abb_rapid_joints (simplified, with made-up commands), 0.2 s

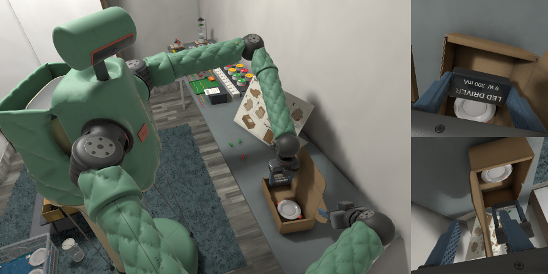R joints 64 53 -67 94 116 -72 -67, 801 -234 208, -11 71 -69, -99 -15 0, 56. L joints 96 24 -116 107 88 -66 1, 690 -15 104, 0 0 -100, 99 16 0, 74. Torso joints 732. Base. Camera 424 -737 989, -5 76 -65, 100 2 -5
T_ROB_R: MoveAbsJ [64.3,53.0,-67.2,94.2,116.2,-71.6,-67.3], v10, fine, tool0;
T_ROB_R: g_MoveTo 55.5;
T_ROB_L: MoveAbsJ [96.1,24.2,-116.3,107.0,87.6,-65.6,1.2], v10, fine, tool0;
T_ROB_L: g_MoveTo 74.2;
Set_torso [732.3];
Set_base [0.0,0.0,0.0];

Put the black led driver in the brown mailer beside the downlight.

T_ROB_L: MoveAbsJ [94.6,23.8,-116.7,106.0,86.3,-64.9,1.2], v100, fine, tool0;
T_ROB_L: g_MoveTo 71.3;
Set_base [-0.2,0.0,0.0];
